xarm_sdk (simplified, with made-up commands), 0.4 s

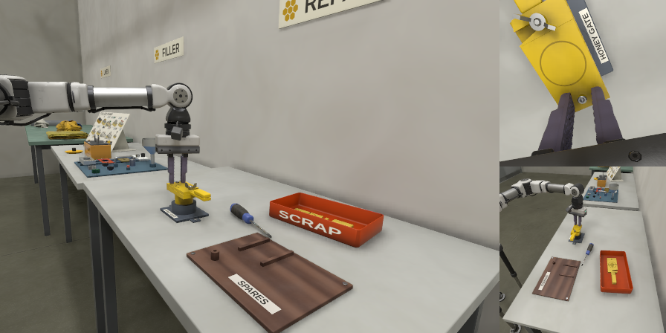R 716 203 90, -2 1 -100, -91 42 2, 20. Base. Camera 237 -450 285, 76 62 -19, 64 -77 4
arm.set_servo_cartesian([715.9, 202.6, 89.8, 178.8, 0.0, -114.8])
arm.set_gripper_position(155)
base.move(0.0, 0.0, 0.0)

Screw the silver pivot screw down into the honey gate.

arm.set_servo_cartesian([716.5, 202.6, 90.0, 179.4, 0.7, -63.2])
base.move(0.0, 0.1, 0.0)
